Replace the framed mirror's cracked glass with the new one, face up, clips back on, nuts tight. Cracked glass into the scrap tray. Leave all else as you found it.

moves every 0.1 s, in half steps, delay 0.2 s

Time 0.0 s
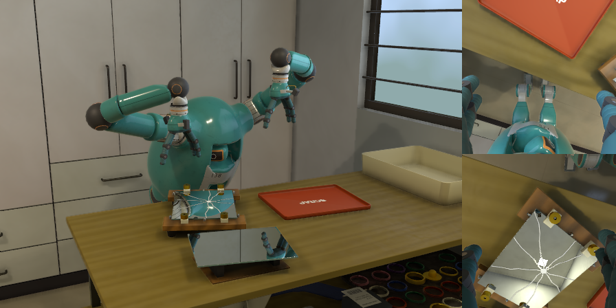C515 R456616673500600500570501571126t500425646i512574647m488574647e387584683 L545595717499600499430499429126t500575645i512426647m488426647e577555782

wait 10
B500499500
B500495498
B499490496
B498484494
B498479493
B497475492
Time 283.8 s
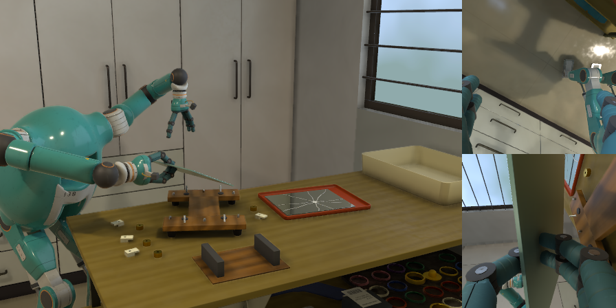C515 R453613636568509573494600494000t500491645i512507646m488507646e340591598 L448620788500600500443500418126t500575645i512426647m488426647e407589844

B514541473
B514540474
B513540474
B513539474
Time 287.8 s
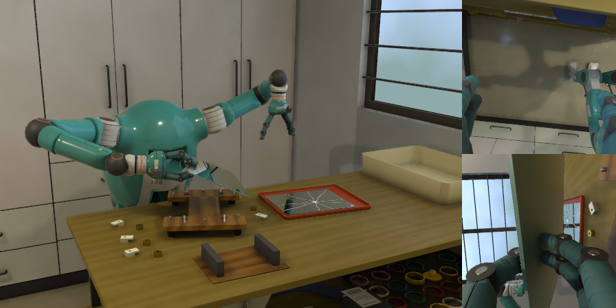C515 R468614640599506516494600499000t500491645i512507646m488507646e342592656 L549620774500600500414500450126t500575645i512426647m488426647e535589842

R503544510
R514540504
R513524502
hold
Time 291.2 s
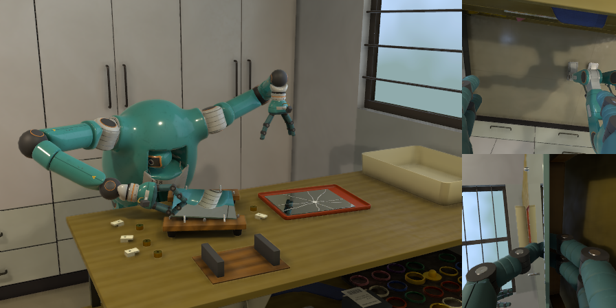C515 R461645645598519507481598499000t500494643i512509647m488508647e338602657 L549620774500600500414500450126t500575645i512426647m488426647e535589842

R500510500498500504500t500522486i500485494m500483493
R499506498500500503500t500508496i500495498m500494498
Rt500499500i500501500m500501500
Rt500498500i500502500m500502500
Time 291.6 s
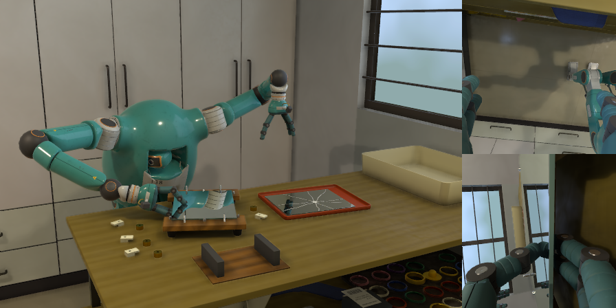C515 R461648645597522507478598498000t500494643i512509647m488508647e339602656 L549620774500600500414500450126t500575645i512426647m488426647e535589842

Rt500498500i500503500m500504500
R500502500t500497500i500504500m500504500
Rt500492501i500507500m500507500
Rt500490501
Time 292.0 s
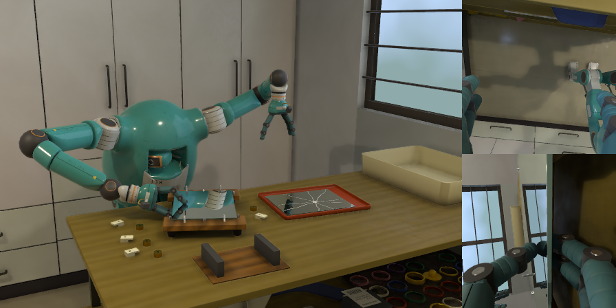C515 R461648645597522507478598498003t500490644i512511647m488510647e339602656 L549620774500600500414500450126t500575645i512426647m488426647e535589842

Rt500493501
Rt500498501i500501500
Rm500501499
hold
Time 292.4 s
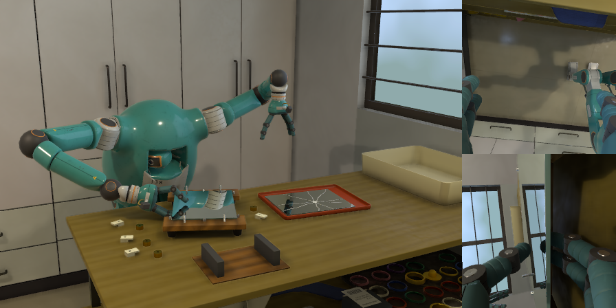C515 R461648645597522507478597498018t500481645i512517647m488516647e339602656 L549620774500600500414500450126t500575645i512426647m488426647e535589842

hold
R480500499
R461500497
R451498498
R451498498e470476523
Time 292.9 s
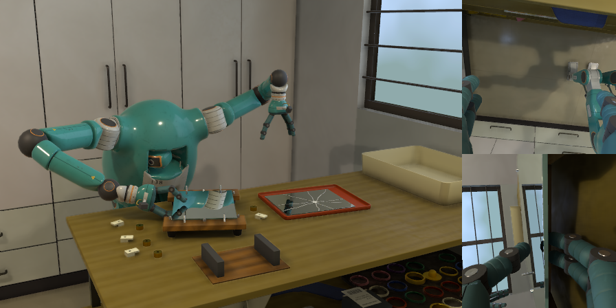C515 R458648644597522507478597498018t500482646i512517647m488517646e338601657 L549620774500600500414500450126t500575645i512426647m488426647e535589842

R453500498e476478521
R458498497
R475500498
hold
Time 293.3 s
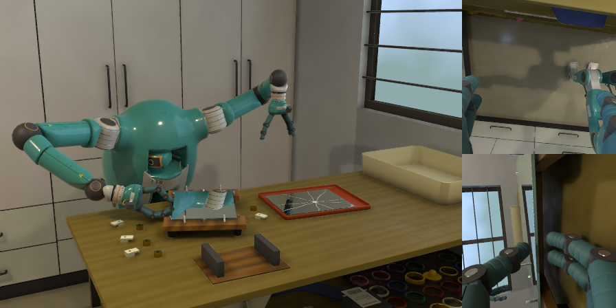C515 R448648644597522507478598498018t500482646i512517647m488517646e332597662 L549620774500600500414500450126t500575645i512426647m488426647e535589842

hold
hold
hold
R497484500500500513500
R494468500500500524500
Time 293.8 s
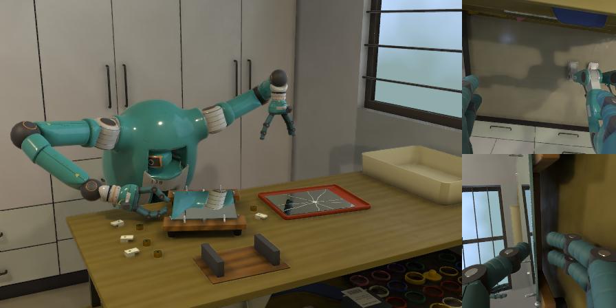C515 R446648644597522507478598498018t500482646i512517647m488517646e330596663 L549620774500600500414500450126t500575645i512426647m488426647e535589842

R493462498498500528500
R493464498498500528500
R493464498498500528500
R493462498498500528500
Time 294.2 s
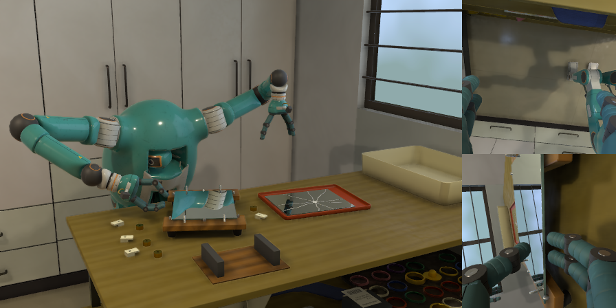C515 R445643644592538507462592497018t500482646i512517647m488517646e328590666 L549620774500600500414500450126t500575645i512426647m488426647e535589842

R493462498499502530500
R493462498499502530500e505478503
R496464498499500530500e510484497
R496468498499500530500e515486493
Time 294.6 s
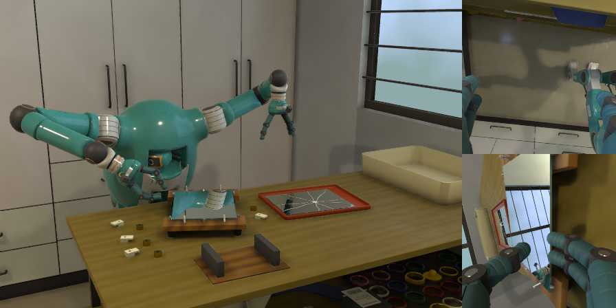C515 R443635644582557506443582496018t500482646i512517647m488517646e328583669 L549620774500600500414500450126t500575645i512426647m488426647e535589842

R496478498499502520500
hold
hold
hold
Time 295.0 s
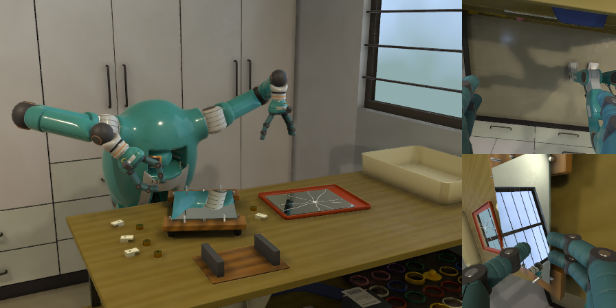C515 R441630643571571505429571495018t500482646i512517647m488517646e331580668 L549620774500600500414500450126t500575645i512426647m488426647e535589842

hold
Rt500494502i500506501m500505502
Rt500478505i500522504m500522505
Rt500460504i500542503m500542504
Rt500454499i500547499m500547499
